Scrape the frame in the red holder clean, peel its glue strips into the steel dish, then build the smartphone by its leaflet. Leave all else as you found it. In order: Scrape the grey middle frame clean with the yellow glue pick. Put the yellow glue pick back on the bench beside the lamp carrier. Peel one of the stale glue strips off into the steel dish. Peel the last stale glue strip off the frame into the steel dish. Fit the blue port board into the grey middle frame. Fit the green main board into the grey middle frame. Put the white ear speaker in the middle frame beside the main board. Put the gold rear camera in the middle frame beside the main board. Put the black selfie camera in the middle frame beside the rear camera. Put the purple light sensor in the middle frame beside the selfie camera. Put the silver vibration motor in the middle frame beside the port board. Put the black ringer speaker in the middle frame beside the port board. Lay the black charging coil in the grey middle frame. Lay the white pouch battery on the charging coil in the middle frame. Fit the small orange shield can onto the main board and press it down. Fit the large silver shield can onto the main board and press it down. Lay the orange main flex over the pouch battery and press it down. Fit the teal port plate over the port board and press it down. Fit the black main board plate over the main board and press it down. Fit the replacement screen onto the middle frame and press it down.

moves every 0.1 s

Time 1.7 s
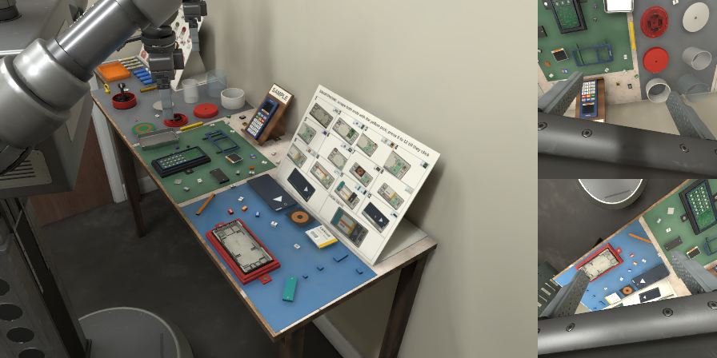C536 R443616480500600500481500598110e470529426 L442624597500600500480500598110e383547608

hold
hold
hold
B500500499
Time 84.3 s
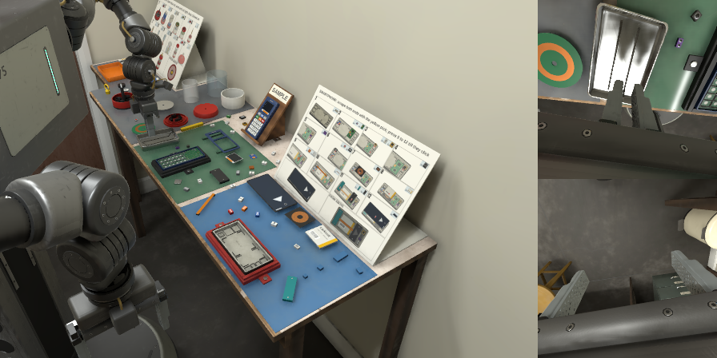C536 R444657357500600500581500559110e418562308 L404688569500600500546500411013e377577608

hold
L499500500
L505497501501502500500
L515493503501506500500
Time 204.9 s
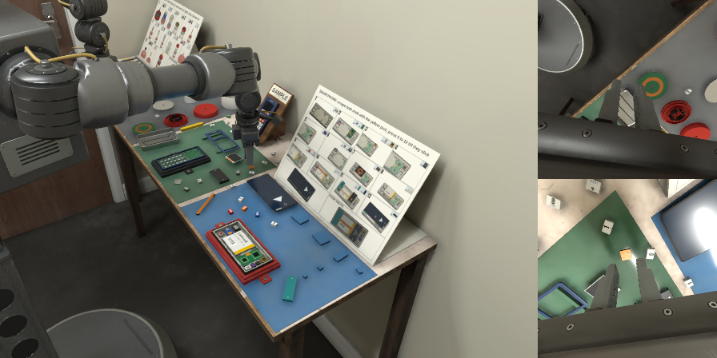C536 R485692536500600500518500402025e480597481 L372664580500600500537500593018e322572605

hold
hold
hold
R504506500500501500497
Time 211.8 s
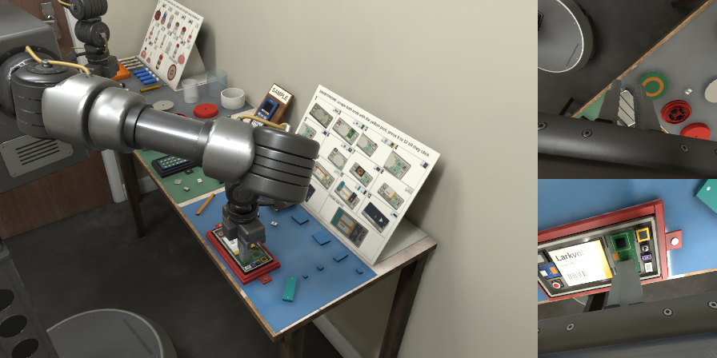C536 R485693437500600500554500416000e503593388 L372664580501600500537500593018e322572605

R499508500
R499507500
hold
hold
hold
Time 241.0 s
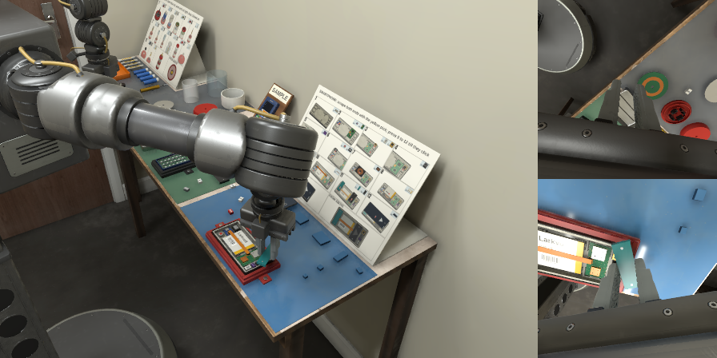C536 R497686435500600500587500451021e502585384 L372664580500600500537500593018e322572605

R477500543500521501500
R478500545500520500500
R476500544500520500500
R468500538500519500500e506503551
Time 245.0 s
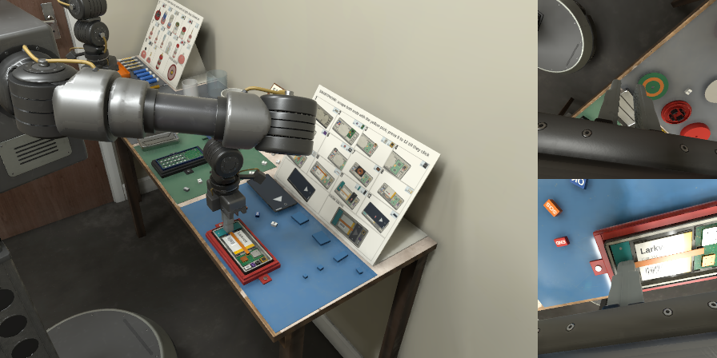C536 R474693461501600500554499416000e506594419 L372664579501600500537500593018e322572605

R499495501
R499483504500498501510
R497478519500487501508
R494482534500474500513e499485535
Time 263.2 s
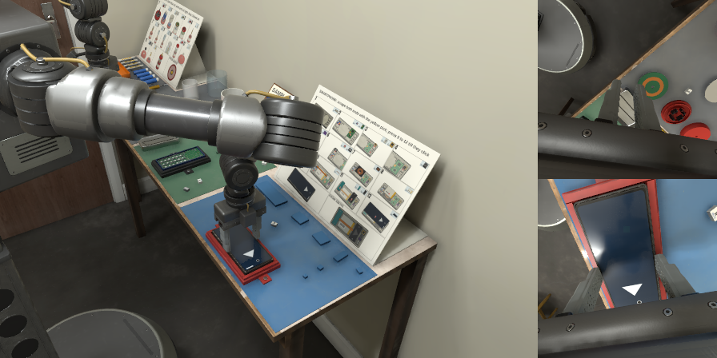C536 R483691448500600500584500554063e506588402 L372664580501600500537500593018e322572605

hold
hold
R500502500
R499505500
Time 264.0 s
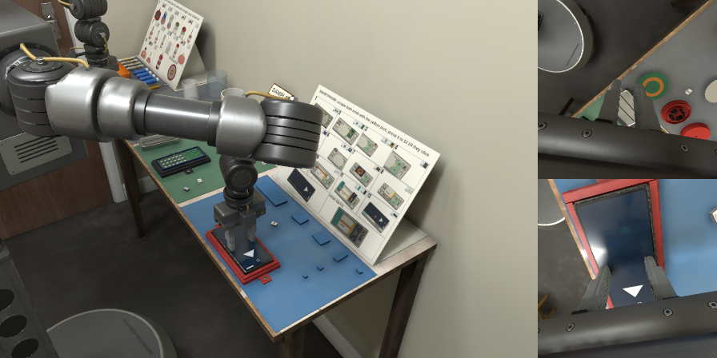C536 R483692448500600500583500555045e506589402 L372664580501600500537500593018e322572605

R501503501500501500500
R500503501500503500500
hold
R499503501
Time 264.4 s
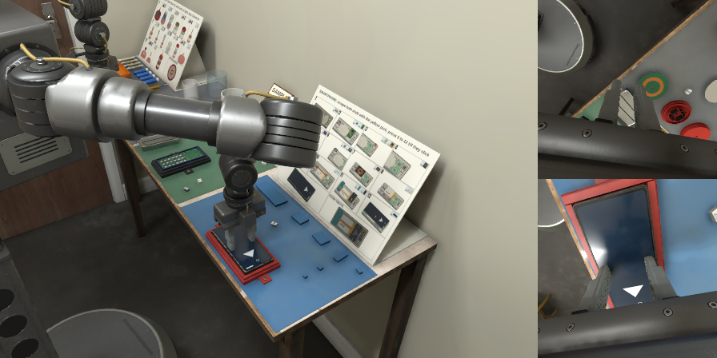C536 R483692448500600500584500554045e506589402 L372664579501600500537500593018e322572605

R499503500
R499503499500499500500
R499503499500498501500
R499503498500497501500
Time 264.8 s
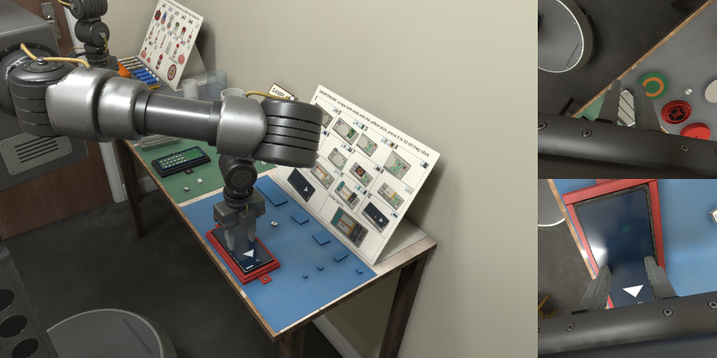C536 R483692448500600500584500555045e506589402 L372664580501600500537500593018e322572605

R500503498500499500500
R501503498500500500500
R501503499500501500500
hold
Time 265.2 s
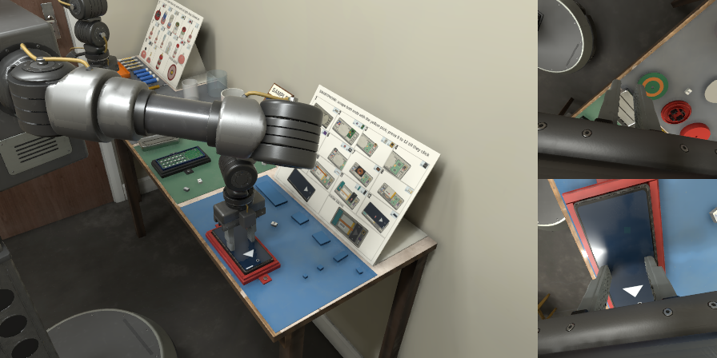C536 R483692448500600500584500555045e506589402 L372664580501600500537500593018e322572605

R501504500
R500506500
R500508500
R500510500
R500511500
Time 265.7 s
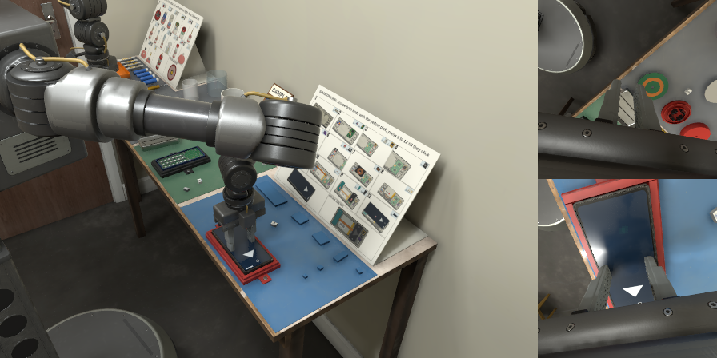C536 R483692448501600500584499555045e506589402 L372664579501600500537500593018e322572605

hold
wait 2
R500500499 L502500500500500500523
R501489500500500501507 L502500500500500500540
R501474501 L501499500500500500540
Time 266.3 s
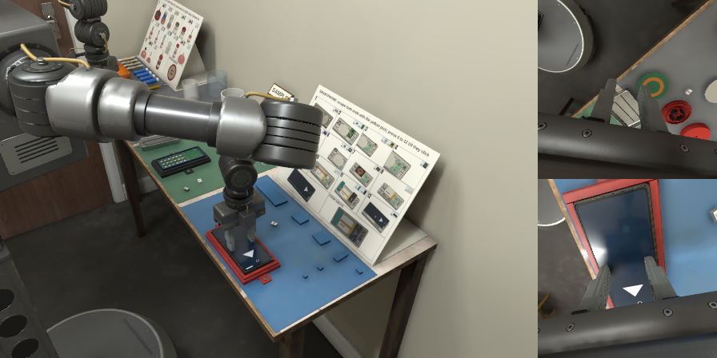C536 R483691448500600500584500555045e506589402 L372664580501600500537500593037e322572605

R500461502500500500529 L499499500500500500540
R499459503e501472499 L498499500500500500536
R500462504500500500536 L499500500500500500540
R501464506 L501501500500500500530
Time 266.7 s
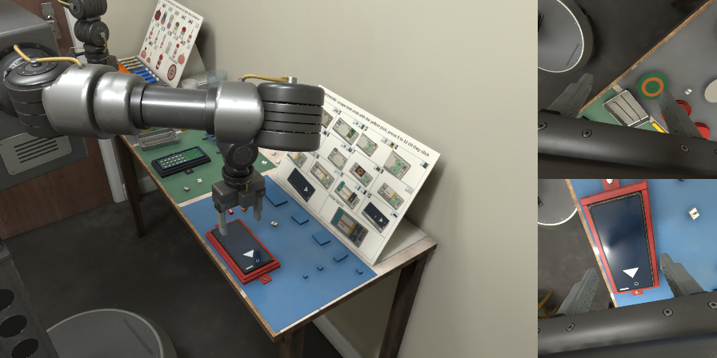C536 R483676449500600500584500555088e506579400 L372663580501600500537500593094e322572605

R501466506500501500522 L501501500
R501471505
R500477504499500500500
R500487502
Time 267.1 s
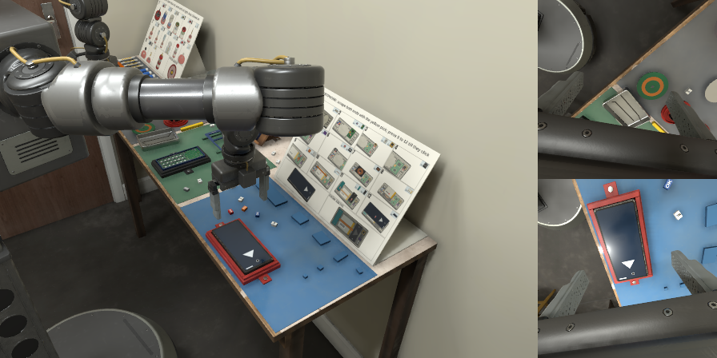C536 R483665451500600500584500554110e506572400 L372664579501600500537500593110e322572605

R500495501
hold
R500500500
hold
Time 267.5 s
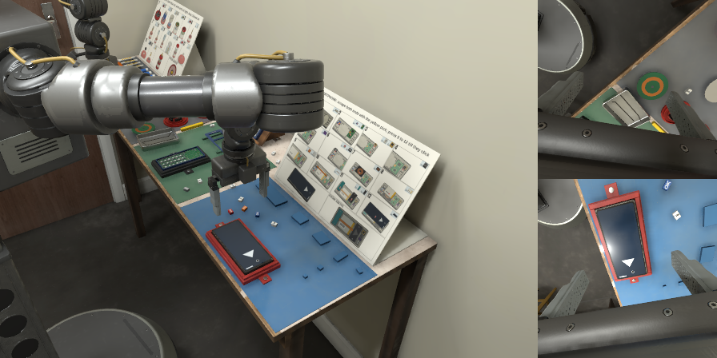C536 R484664451500600500584500554110e506571400 L372664580501600500537500593110e322572605

hold
hold
hold
hold
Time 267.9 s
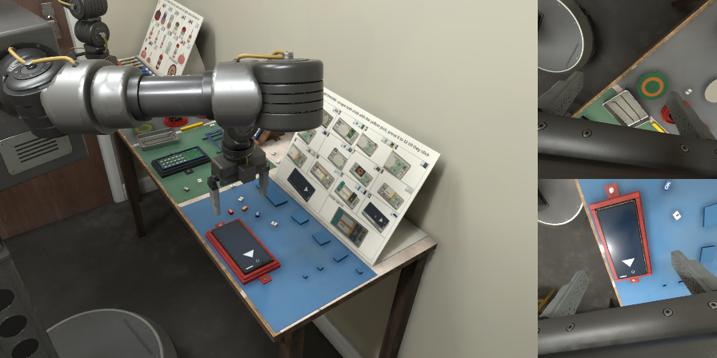C536 R483663451500600500584500554110e506571400 L372664580501600500537500593110e322572605

hold
hold
hold
hold
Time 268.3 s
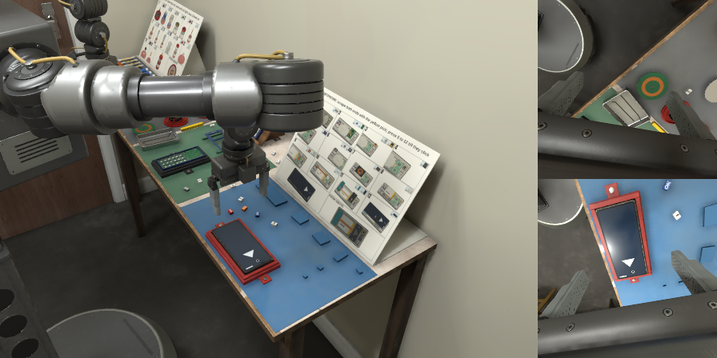C536 R483663451500600500584500554110e506571401 L372664580501600500537500593110e322572605

hold
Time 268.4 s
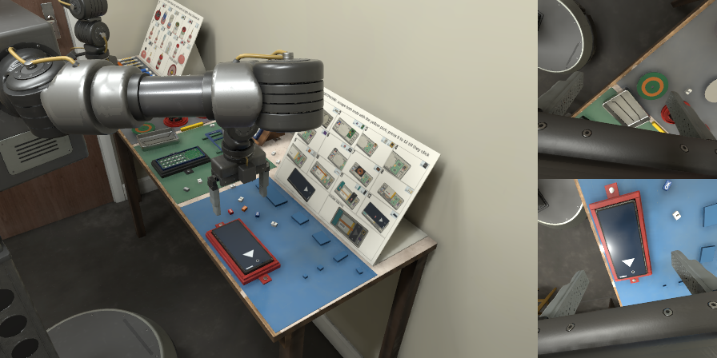C536 R483663451500600500584500554110e506571401 L372664580501600500537500593110e322572605

hold
hold
R500500500
done
